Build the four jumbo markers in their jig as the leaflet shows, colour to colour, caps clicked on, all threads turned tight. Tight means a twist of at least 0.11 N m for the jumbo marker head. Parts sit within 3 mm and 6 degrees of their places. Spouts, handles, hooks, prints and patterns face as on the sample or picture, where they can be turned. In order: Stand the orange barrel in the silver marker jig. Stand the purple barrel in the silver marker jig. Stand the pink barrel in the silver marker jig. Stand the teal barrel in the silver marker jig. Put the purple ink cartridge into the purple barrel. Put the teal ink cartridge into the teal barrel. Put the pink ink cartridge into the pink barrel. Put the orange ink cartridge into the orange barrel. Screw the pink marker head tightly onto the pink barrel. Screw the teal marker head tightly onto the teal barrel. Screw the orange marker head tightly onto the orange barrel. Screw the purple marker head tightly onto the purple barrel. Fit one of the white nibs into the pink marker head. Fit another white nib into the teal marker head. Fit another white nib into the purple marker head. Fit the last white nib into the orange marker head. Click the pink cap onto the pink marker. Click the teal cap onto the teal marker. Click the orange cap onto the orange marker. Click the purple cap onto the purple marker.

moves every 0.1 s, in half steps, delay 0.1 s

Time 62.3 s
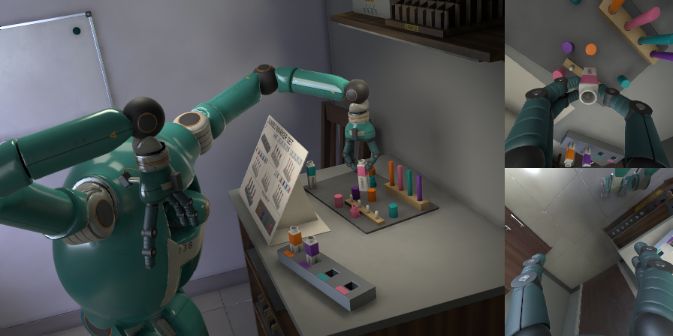C522 R446628478500600501537499593126t500425646i512574647m488574647e375582456 L559675648500600501584500446021t500519645i512481646m488481646e494608685

L493498392498512500500
L491498392498512500500
L487498391500514500500t500488496m500510497
L484496390500514500500
L481496391500512500500i500510497e536498440
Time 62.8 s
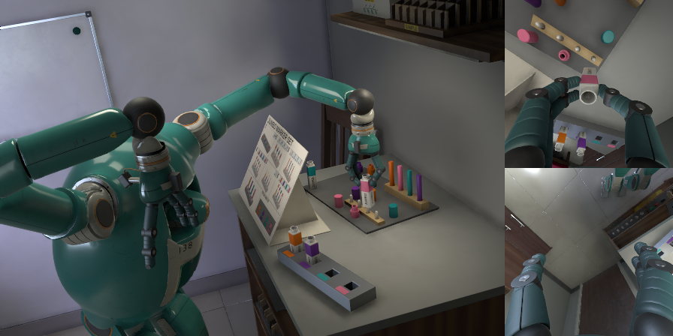C522 R446628478500600501537499593126t500425646i512574647m488574647e375582456 L557675619500600501577500436021t500519645i512481646m488481646e505609673

L478498395500512500500e532496438
L474496394498512500500
L470496393498512500500
L468500395500512500500t500489496i500509497m500509497
L466498396500512500500
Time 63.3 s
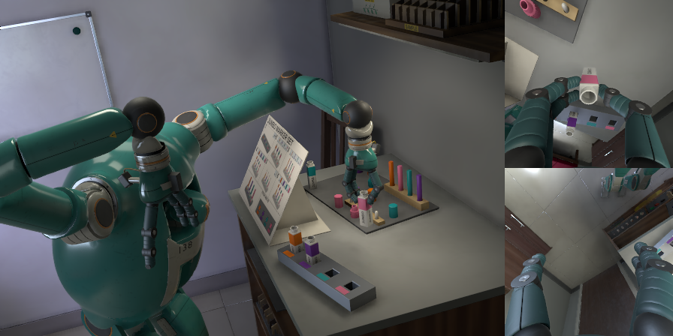C522 R446628478500600501537499593126t500425646i512574647m488574647e375581456 L550674590500600501570500428021t500519645i512481646m488481646e514609656

L463496398500512500500
L463496398500512500500e514494419
L463498398498512500500
L463498398498512500500
L465500398500512500500
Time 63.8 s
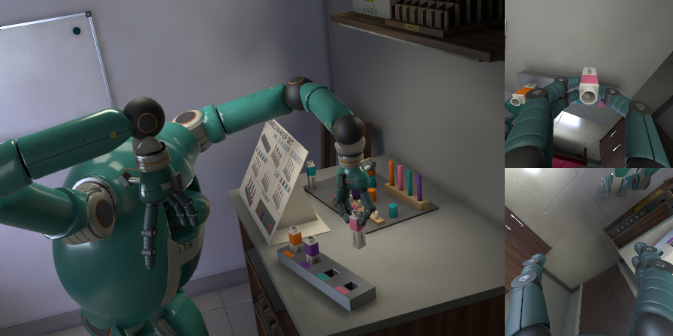C522 R446628478500600501537499593126t500425646i512574647m488574647e375581456 L541673562501600500561500421021t500519645i512481646m488481646e518609634

L465504400500512500500
L468512415498512500500
L474516431498510500500
L485518456
L493518478500502500500
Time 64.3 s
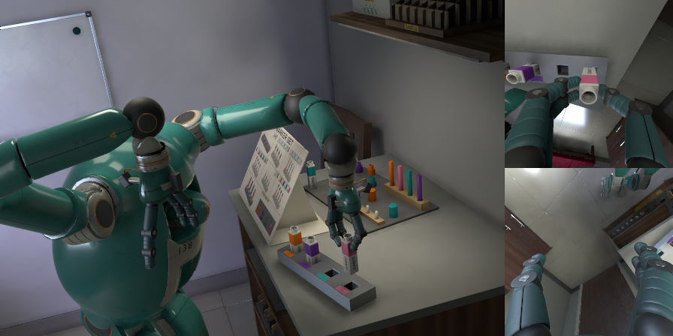C522 R446628478500600501537499593126t500425646i512574647m488574647e375582456 L533676539500600500553500415021t500519645i512481646m488481646e517612613

L497514493500502500500
L500510500
hold
hold
L500502500
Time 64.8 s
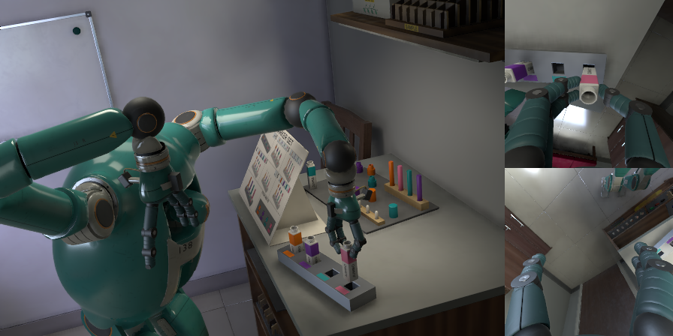C522 R446628478500600501537499593126t500425646i512574647m488574647e375582456 L533679538500600500552500415021t500519645i512481646m488481646e517614610

hold
hold
hold
L498510500500498498500
L498520500
L498524502500498500500
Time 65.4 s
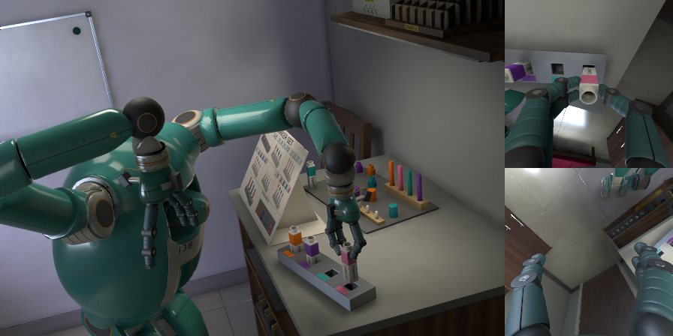C522 R446628478500600501537499593126t500425646i512574647m488574647e375582456 L532680538501600500553500415021t500519645i512481646m488481646e517614610

L500522502
L500520500
L500522498
L500528500
L500532500
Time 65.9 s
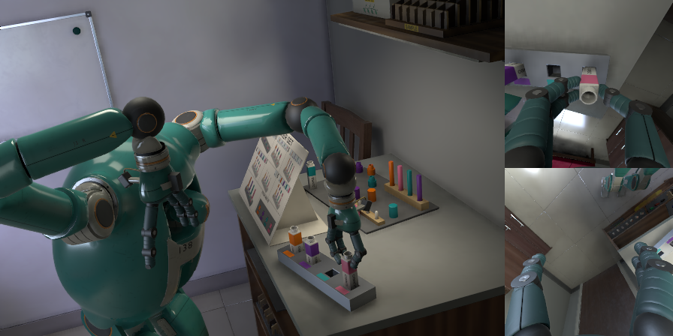C522 R446628478500600501537499593126t500425646i512574647m488574647e375582456 L532687538501600500553500415021t500519645i512481646m488481646e517617609

L500524500
L500514500
L500506500
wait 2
Lt500494498i500504499m500504499
L500500500t500499500i500500501m500500501
L500498500t500501500i500498500m500498500
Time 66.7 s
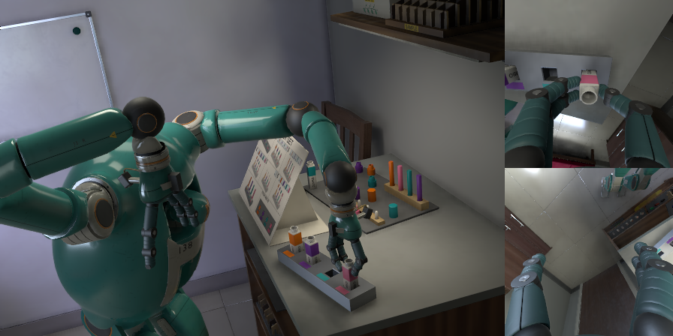C522 R446628478500600501537499593126t500425646i512574647m488574647e375582456 L532691538501600500553500415022t500520645i512481646m488481646e518620609

L500494500t500503500i500497500m500497500
L500480500t500504499i500496499m500496499
L501462504t500508500i500493500m500492500
L505450522500502500500t500508500i500492500
L510448547500504500500m500494500
